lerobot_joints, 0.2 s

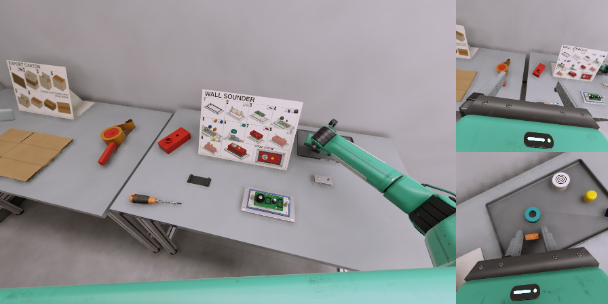R joints 42 46 -53 79 -156 65 67, 725 -455 29, 52 -33 -79, -53 -85 0, 40. L joints 11 55 45 133 -98 95 7, 442 456 474, 83 -25 -50, -30 -95 -2, 110. Torso joints 745. Base. Head -2 49. Camera 132 -3 684, 66 -3 -75, -4 -100 0
{"right_j1.pos": 42.3, "right_j2.pos": 45.7, "right_j3.pos": -53.4, "right_j4.pos": 79.4, "right_j5.pos": -155.5, "right_j6.pos": 64.7, "right_j7.pos": 67.3, "right_grip.pos": 37, "left_j1.pos": 10.6, "left_j2.pos": 55.4, "left_j3.pos": 45.4, "left_j4.pos": 132.9, "left_j5.pos": -98.1, "left_j6.pos": 94.7, "left_j7.pos": 7.1, "left_grip.pos": 100, "t1.pos": 745.2, "forward.pos": 0.0, "left.pos": 0.0, "turn_left.pos": 0.0, "pan.pos": -2.3, "tilt.pos": 48.6}

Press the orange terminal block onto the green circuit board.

{"right_j1.pos": 42.3, "right_j2.pos": 45.7, "right_j3.pos": -53.4, "right_j4.pos": 79.4, "right_j5.pos": -155.5, "right_j6.pos": 64.8, "right_j7.pos": 67.2, "right_grip.pos": 0, "left_j1.pos": 10.6, "left_j2.pos": 55.4, "left_j3.pos": 45.3, "left_j4.pos": 132.8, "left_j5.pos": -98.1, "left_j6.pos": 94.7, "left_j7.pos": 7.1, "left_grip.pos": 100, "t1.pos": 745.2, "forward.pos": 0.0, "left.pos": 0.1, "turn_left.pos": 0.0, "pan.pos": -2.4, "tilt.pos": 48.6}
